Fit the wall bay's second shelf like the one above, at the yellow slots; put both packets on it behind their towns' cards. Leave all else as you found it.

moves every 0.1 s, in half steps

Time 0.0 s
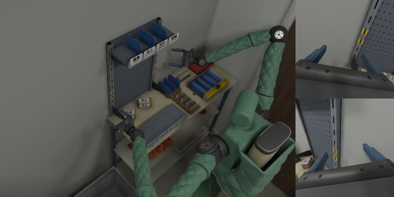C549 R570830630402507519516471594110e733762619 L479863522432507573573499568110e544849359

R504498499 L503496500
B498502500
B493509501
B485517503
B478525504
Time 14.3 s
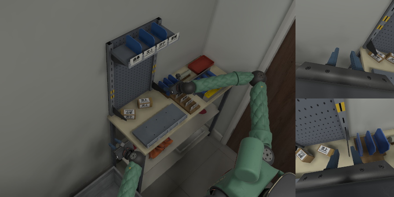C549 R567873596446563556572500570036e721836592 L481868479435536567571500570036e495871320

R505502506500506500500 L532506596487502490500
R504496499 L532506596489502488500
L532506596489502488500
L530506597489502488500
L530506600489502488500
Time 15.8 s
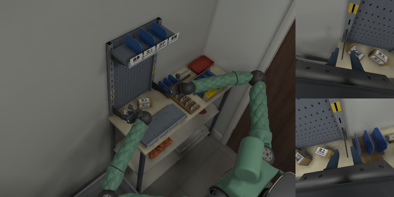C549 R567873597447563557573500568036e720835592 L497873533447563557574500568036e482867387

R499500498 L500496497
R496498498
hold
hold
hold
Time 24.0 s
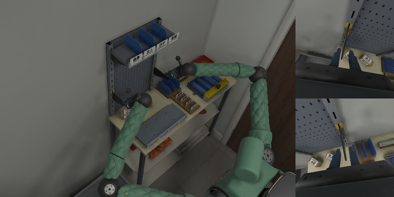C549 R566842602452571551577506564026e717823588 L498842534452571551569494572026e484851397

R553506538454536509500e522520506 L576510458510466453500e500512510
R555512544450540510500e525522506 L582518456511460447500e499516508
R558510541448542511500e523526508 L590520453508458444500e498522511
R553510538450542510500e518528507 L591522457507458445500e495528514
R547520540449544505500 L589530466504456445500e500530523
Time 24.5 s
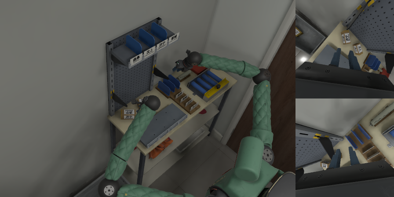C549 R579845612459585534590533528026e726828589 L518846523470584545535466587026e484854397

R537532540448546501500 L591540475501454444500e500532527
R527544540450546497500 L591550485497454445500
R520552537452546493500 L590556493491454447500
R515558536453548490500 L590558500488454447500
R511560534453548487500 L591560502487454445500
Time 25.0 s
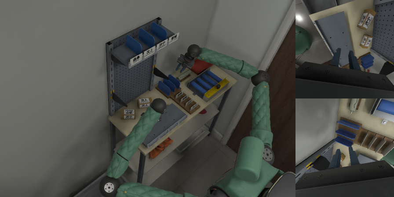C549 R588858624470595504589530466026e725834591 L544860519499594533473468591026e484863405

R510558533456546488500 L588562504488456447500
R507554530457544489500 L585564504489456448500
R505546526461538491500 L577574503489462456500
R506536521470530493500 L558586501492472466500e502570499
R504522512482520496500 L536588501496482478500
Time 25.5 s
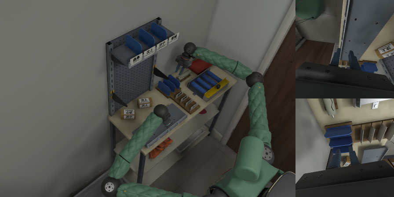C549 R590871632475595480573505432026e719841594 L563877520526592528436494577026e485878409

L516582498
L505558496500498497500
R500496497500500500500 L500526497
hold
hold
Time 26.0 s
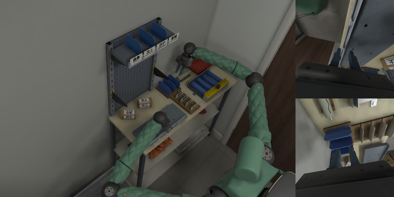C549 R590873633475594476568500427026e719842594 L566892520530591529431500573026e485886407

hold
hold
R499494496
R496494495 L499496496
L499496496
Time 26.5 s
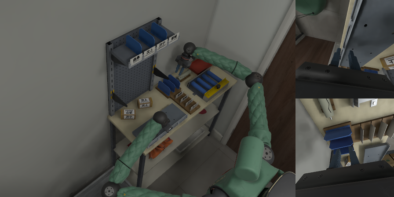C549 R590873633475594476568500427026e719842594 L566892520530591529432500573026e485886406

hold
hold
L500512497
L500528497
L499536496
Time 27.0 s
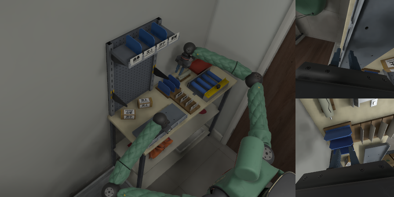C549 R590873633475594476568500427026e718842594 L566895520530591529432500573026e485888406

L498532497
L500520497
hold
hold
L500496497500500500474
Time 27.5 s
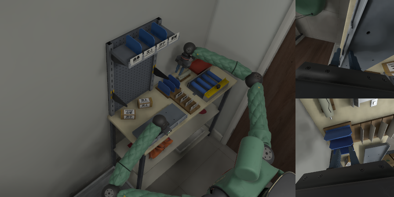C549 R590873633475594476568500427026e718842594 L566900520530591529432500573026e485891405

hold
hold
hold
hold
hold
R521502464498500501500e519506498 L500474497
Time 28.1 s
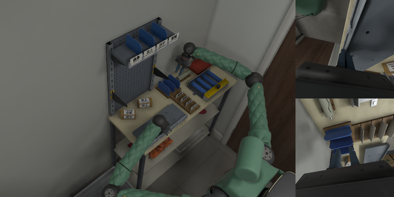C549 R590874632475594476568500427026e718842594 L566900520531591528432500573002e485891405

R541510432495500504500e555514497 L499446498
R559512411493500508500e574522495 L498416501
R561514402493500508500 L495396504
R560516400493500508500 L494394505
R557518400493498508500 L492392506e503446528
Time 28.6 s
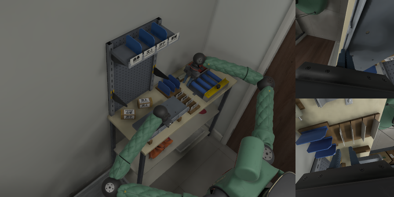C549 R605878609469591472568501427026e741847591 L565877521530591528432501573002e485880410

R559518401492498506500 L491394504503500500500e502442523
R560518400492500506500 L491390504504500502500
R560522403492500506500 L494394505
R557530410494500505500e562528479 L495394506
R544544432495500504500e551524482 L492394506503500500500
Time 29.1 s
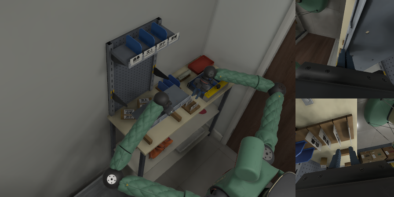C549 R620886584464587467568500427026e762855584 L563849524530591528432499573002e487864416

R531550454497498502500 L487396510
R515534476 L467420530
L448446551502500499500
L435470563499500498500e515488541
L431484569498498497500e515494541
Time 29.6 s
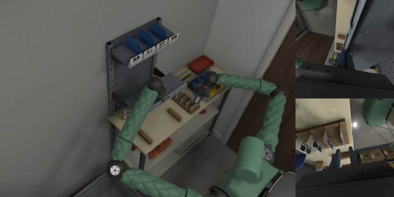C549 R622892581464587466569500427026e767858582 L551833536531591527432501573002e491854425

R502496496 L430490570498498497500e517500547
L430490570500500497500e519498548
L433494567499500498500e521494549
L433496565499498498500e524494552
L448508551499498498500e519504543
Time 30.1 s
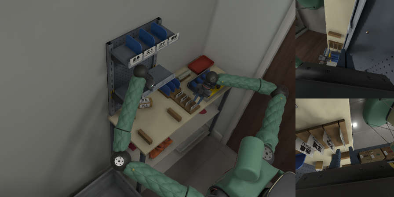C549 R623892581464586465569500427026e767858582 L534832555534591524432506573002e496851436

L465518534499500498500e513510530
L481514514e506512515
L494502502502500499500e505508514
Le504506509
hold
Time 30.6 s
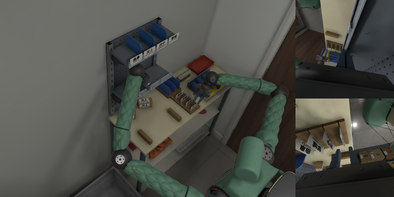C549 R623892580464586466569500427026e767858582 L531835558535591523432508573002e497852439

hold
L500496497503500500500
R499498498
hold
R500498497
hold
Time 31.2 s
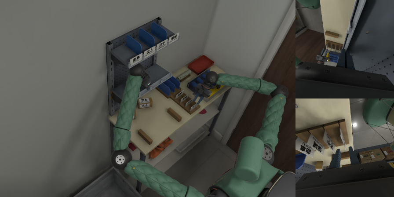C549 R623892581464586465569500427026e767858582 L531835558535591523432508573002e497852439

hold
hold
L498500497504500502500
L498504497505500504500
R500496497 L499508496
L500510497
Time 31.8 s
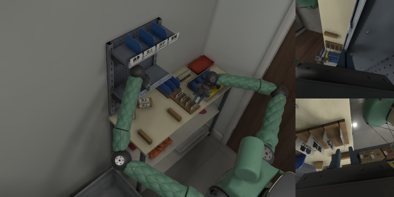C549 R623892581464586465569500427026e767858582 L530837558534591525432505573002e496853438

L500512497
L500512497
L499514496505500504500
L501518494508500507500
L501520494509500508500
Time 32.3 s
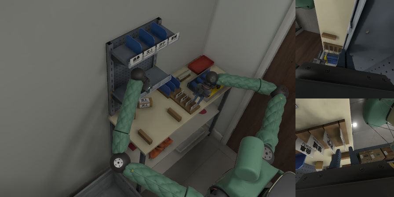C549 R623892581464586465569500427026e767858582 L531843558531591528432501573002e495856436

L502518496509502506500
L500510497
L500500497504500502500
hold
hold
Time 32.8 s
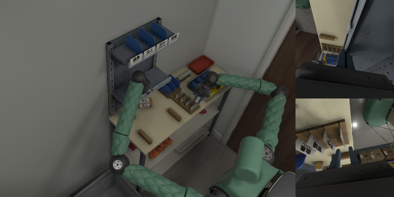C549 R623892581464586465569500427026e767858582 L531845558529591530432497573002e494859434

R499514496
R498530494
R496538495
R498534497
R500520497
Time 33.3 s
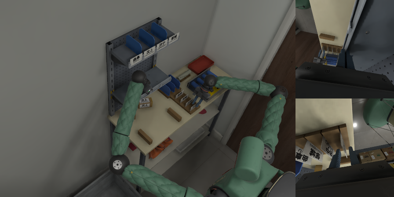C549 R622901580464587465569500427026e767860582 L531845558529591530432497573002e494859434

R500504497
hold
R499496496500500500474 L499496496
hold
hold
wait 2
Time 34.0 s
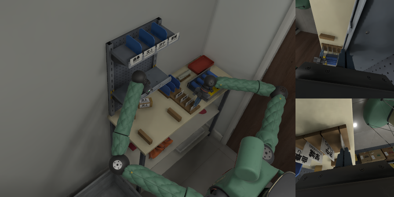C549 R622901580464586465569500427001e768861582 L531845558529591530432497573002e494859434

hold
hold
hold
R500474497 L500498497500500500520
R500448497 L500494497
R498422497e486474505 L500472497
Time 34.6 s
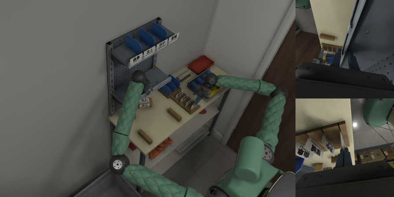C549 R622895580464586465569500427001e767860582 L531845558529591530432498573022e494859434

R494406495 L500450493501502502500
R476400488 L499448468504510509500
R456410481 L499466441508520521500e489484468
R431418474 L497478415511532532500e480486443
R420426470501500502500 L497484400512538536500
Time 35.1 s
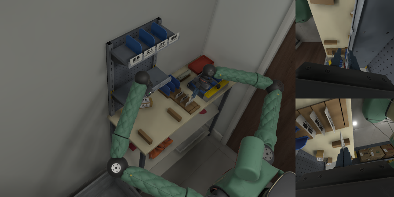C549 R613873577464586465569500427001e756849586 L530836547520593532444485582022e492852427

R418436471 L498488394513540538500
R420436470e412456519 L497488395514542539500
R420436470e408450514 L486494398513544540500
R419436468 L471500402510546540500
R416440468 L453512410507546542500
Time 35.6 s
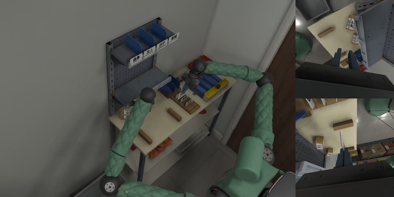C549 R589855569463586466569500427001e734837590 L525835518498592540497460591022e485854403

R415444466 L439522421503544545500
R414450462 L429526428502544543500
R413452457501502502500 L423528430501544544500e493530400
R414458455 L420530433499542543500e497532395
R411462451 L420528433501544544500e503532393
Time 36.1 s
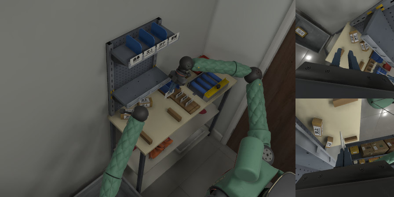C549 R565843559463587466568501427001e710826590 L504843499479586547548467581022e482861375

R411466451 L424528435501544544500
R413468453 L425528436501542544500
R414466455e399470475 L429524441501542542500
R415468459 L434524445501540539500
R420474477 L444520452501534534500
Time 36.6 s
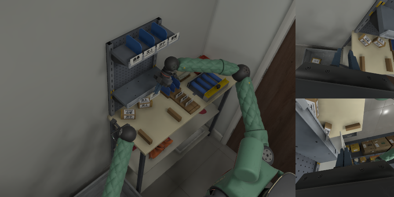C549 R540834547463587467568501427001e685816584 L484851483468574559583492555022e486869344

R430484500 L460514463500526527500
R444492519 L481504482502514516500
R460496527
R482498519 L504496502
R496498505501500502500
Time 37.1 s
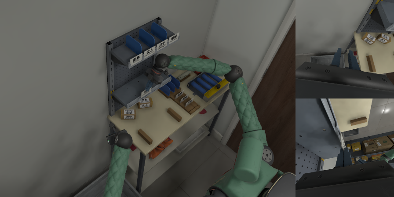C549 R528834552463586466568501427001e672816581 L480853480467571563588500547022e489872335

R503496498
hold
L502496499
hold
R505498504 L504496502
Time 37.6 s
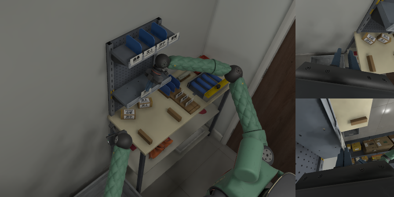C549 R528833551463587467568501427001e672816581 L480853480467571562588500547022e489872334

R508498504 L506496505
hold
hold
hold
R495496506
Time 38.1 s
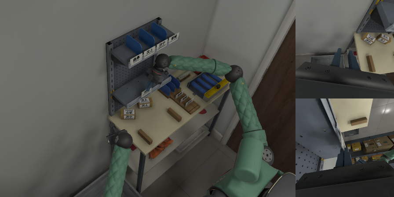C549 R528833552462587467568501427001e672816581 L480853480467571562588500547022e489872335

R487498512
R490502510
R498504504
R506512501
R504522499
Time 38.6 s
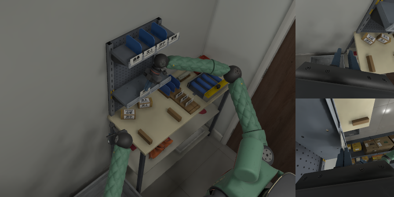C549 R526836553463587467568501427001e670817581 L480853480467571563588500547022e489872335

R504528499
R504526499
R504516499
hold
hold
hold
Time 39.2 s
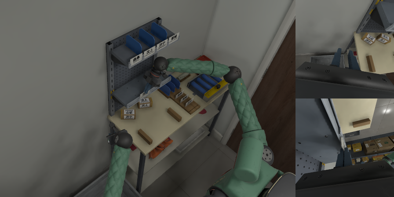C549 R526841553462587467568501427001e671820582 L480853480467571563588500547022e489872335

hold
hold
R503496498
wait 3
R504496499500502500521
hold
hold
